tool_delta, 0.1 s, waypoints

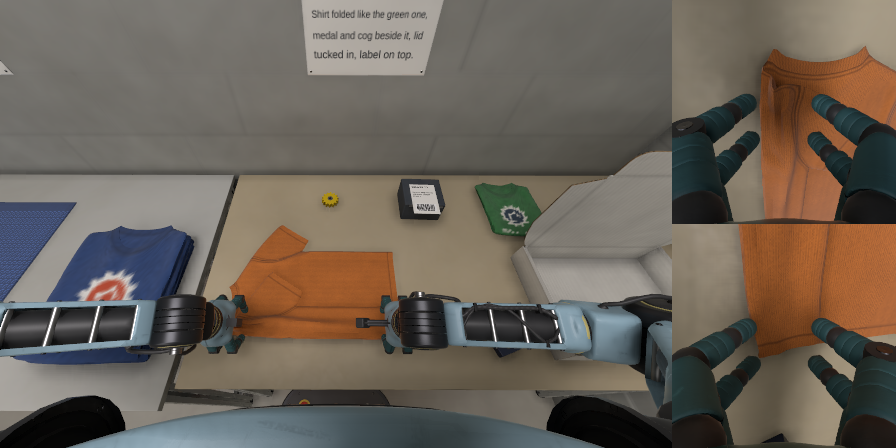R 129 617 161, 0 97 25, 0 -25 97, 43, tips 19 -30 131, 19 30 131, -19 30 131, -19 -29 131. L -229 610 160, 0 97 24, 0 -24 97, 44, tips 19 30 131, 19 -30 131, -19 -30 131, -19 30 131. Base. Head 0 54. Camera 671, 0 81 58, 100 0 0

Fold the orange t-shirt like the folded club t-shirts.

R501519477502500500501t500500500i500499500m500500500r500500500 L494532480500500500498t500499500i500500500m500501500r500500500 B500500500 E500499
